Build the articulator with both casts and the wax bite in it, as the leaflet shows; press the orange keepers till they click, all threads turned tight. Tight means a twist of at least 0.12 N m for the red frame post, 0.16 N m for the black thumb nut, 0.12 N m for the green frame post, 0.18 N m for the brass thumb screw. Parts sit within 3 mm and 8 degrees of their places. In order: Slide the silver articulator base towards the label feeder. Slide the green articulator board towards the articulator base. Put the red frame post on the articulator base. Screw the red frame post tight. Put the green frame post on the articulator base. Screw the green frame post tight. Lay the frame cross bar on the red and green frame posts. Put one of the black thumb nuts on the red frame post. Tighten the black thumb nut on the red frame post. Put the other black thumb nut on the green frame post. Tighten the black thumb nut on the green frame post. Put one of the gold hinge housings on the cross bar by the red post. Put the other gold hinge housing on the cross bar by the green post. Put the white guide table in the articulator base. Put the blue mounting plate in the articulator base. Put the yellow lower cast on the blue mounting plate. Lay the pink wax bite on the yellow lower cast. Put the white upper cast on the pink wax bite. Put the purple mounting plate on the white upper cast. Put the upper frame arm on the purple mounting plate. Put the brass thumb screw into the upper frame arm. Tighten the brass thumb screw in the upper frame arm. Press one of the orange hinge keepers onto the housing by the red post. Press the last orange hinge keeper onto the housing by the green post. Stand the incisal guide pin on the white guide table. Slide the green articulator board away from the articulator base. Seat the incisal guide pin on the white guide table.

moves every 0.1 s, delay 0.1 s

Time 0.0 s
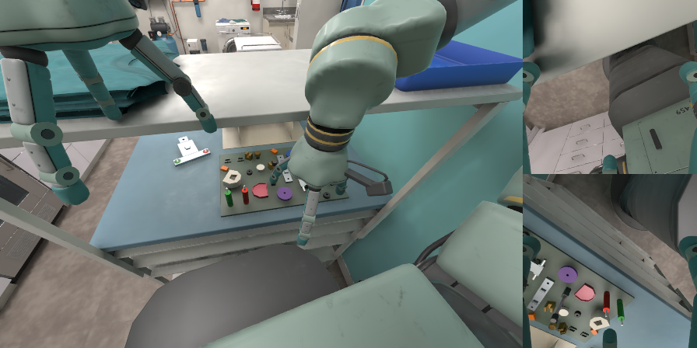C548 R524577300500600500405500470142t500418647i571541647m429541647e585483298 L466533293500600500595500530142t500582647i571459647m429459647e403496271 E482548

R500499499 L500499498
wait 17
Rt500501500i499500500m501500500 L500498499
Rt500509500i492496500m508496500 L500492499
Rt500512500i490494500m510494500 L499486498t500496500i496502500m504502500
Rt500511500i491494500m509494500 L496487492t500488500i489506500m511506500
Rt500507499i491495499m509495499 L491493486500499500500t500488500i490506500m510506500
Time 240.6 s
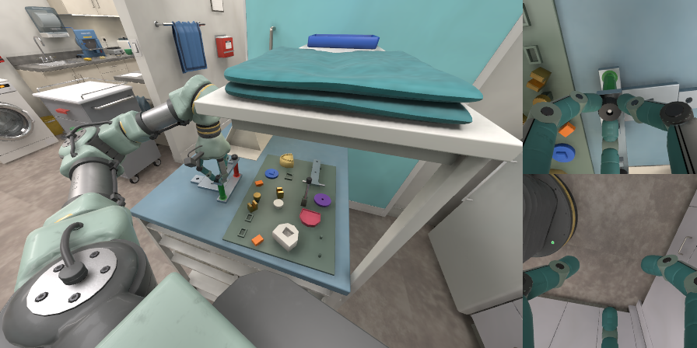C540 R623608210500600500581500441070t500457647i538522647m463521647e617555141 L469594356500600500400500499019t500517646i515491646m484492646e406559337 E534540

L500498499500571500500
L500498499500570500500
L499498499500570500500
L500498499500571500500
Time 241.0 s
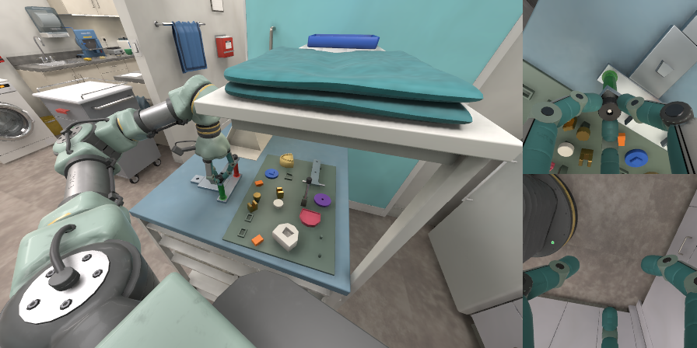C540 R623608210500600500581500441070t500457647i538522647m463521647e617555141 L469594356500600500431500572019t500517646i515492646m485491646e405556337 E534540

L500498499500571500500
L500498499500571500500
L499499499500570500500
L499499499500570500500
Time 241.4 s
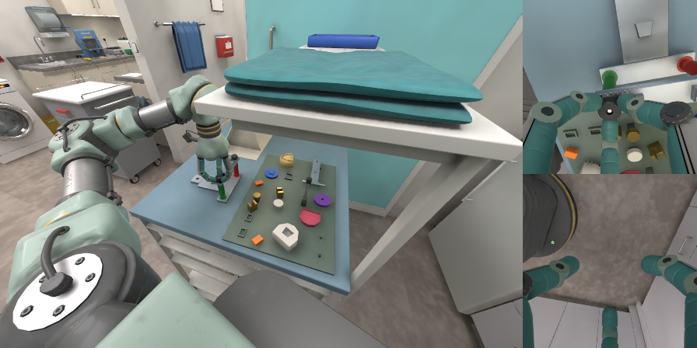C540 R622608210500600500581500441070t500457647i538522647m463521647e617555141 L469594356500600500506500600019t500517646i515492646m485491646e404555336 E534540

L499498499500571500500
L499498499500571500500
L499499499500571500500
L499499499500570499500
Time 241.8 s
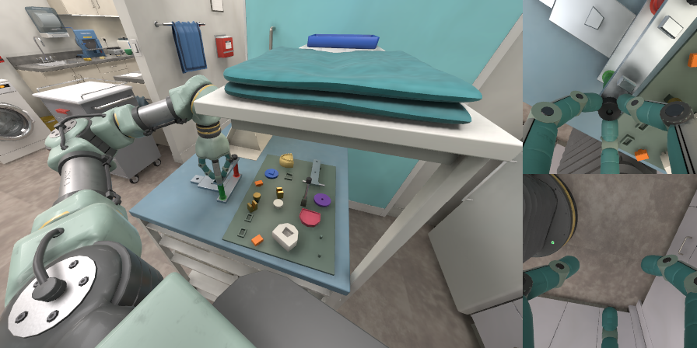C540 R622608210500600500581500441070t500457647i538522647m463521647e617555141 L469594356500600500577501564019t500517646i515492646m485491646e404553336 E534540

L499499499500571499500
L499498499500571500500
L499499499500571500500
L500499499500570500500
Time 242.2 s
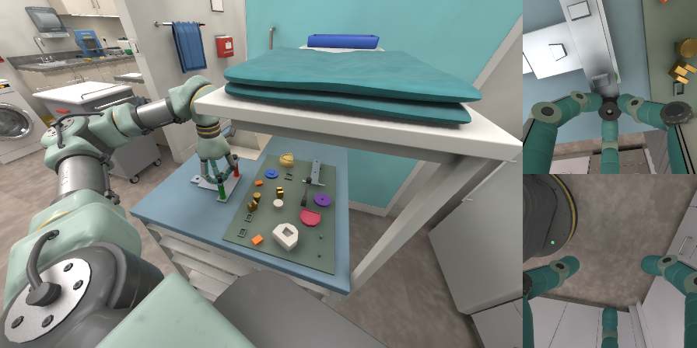C540 R622608211500600500581500441070t500457647i538522647m463521647e617555141 L469594356500600500599500488019t500517646i515492646m485491646e403552336 E534540

L499499499500570500500m512508493
L499499499500571500500
L499499499500571500500
L499499499500571500500t500494497i493504496m508505496
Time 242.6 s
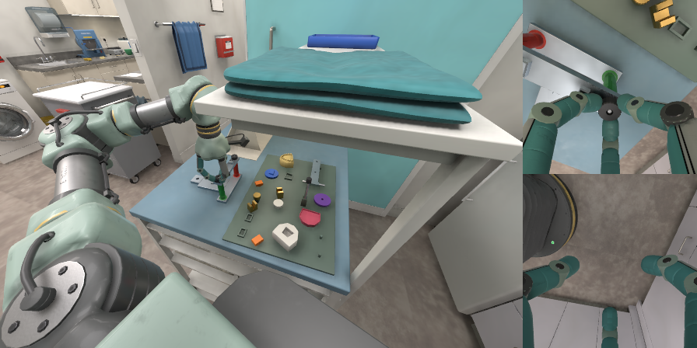C540 R622608211500600500581500441070t500457647i538522647m463521647e617555141 L469594356500600500559500420019t500517646i515491646m485492646e403551335 E534540

L499499499500571500500t500498499i497501499m503502499
L499499499500567500500t500501500i501500500m500499500
L500499499500548500500t500502500i502499500m499499500
L500499499500526500500i501500500
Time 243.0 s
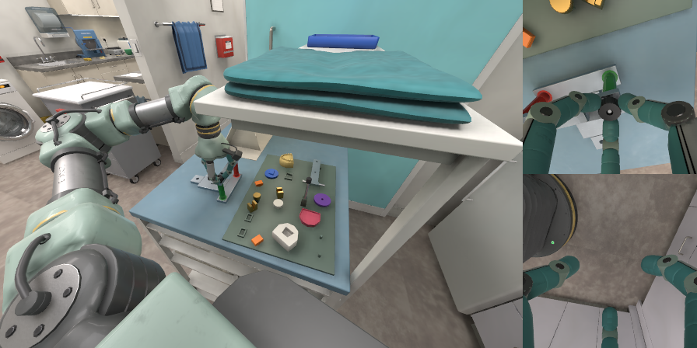C540 R622608211500600500581500441070t500457647i538522647m463521647e617555141 L469594356500600500484500401022t500519646i516490646m483491647e403550335 E534540

hold
hold
hold
hold
L499493500500496500500i501500500m502499499
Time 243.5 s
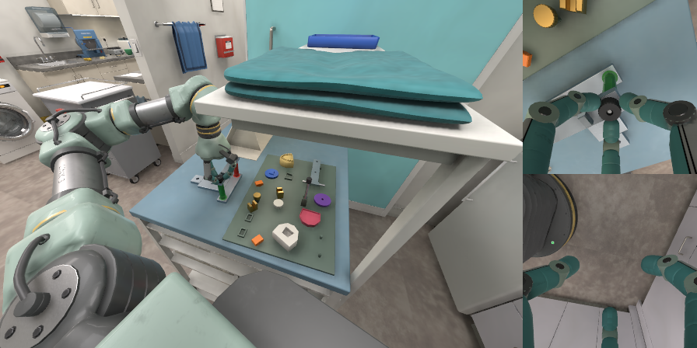C540 R623608211500600500581500441070t500457647i538522647m463521647e617555141 L469594356500600500470500404024t500520646i517490646m481491647e403549335 E534540

L499487500500490500500
L499487500500472499500
L499492499500454500500m499500500
L499497499500440500500t500501500
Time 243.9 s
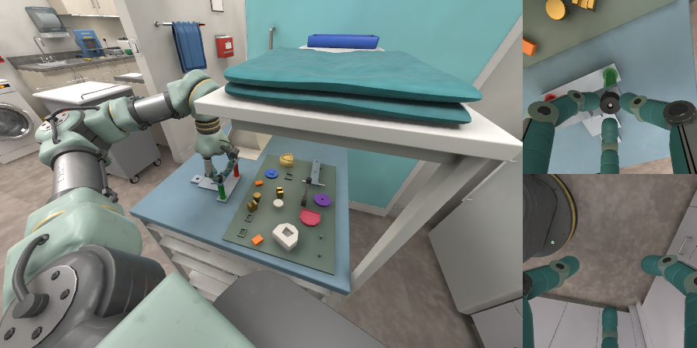C540 R622608211500600500581500441070t500457647i538522647m463521647e617555141 L469591356500600500488500401023t500520646i517490646m483490646e403549335 E534540

L499499499500434500500
L500499499500433500500m499499501e501502501
L500499499500432500500
L500498499500432500500
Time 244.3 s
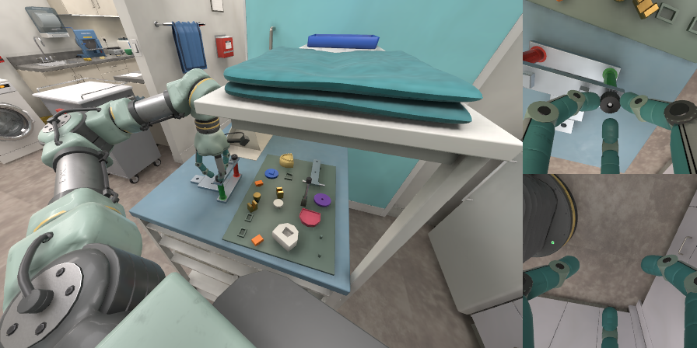C540 R622608211500600500581500441070t500457647i538522647m463521647e617554141 L469591356500600500559500419025t500521646i517490646m482490647e404549336 E534540

L499499499500432500500
L499499499500432500500
L499499499500432500500i501500501
L499499499501432500500
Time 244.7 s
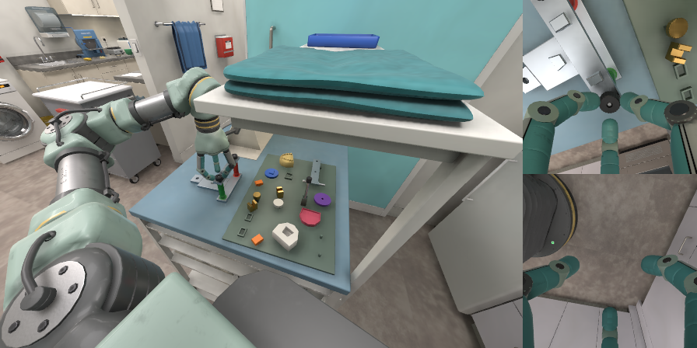C540 R622607211500600500581500441070t500457647i538522647m463521647e617555141 L469590356500600500599500484025t500521646i517490646m481489647e404550336 E534540

L499499499501432500500
L500499499500432500500
L500499499500432500500
L500499499500432500500
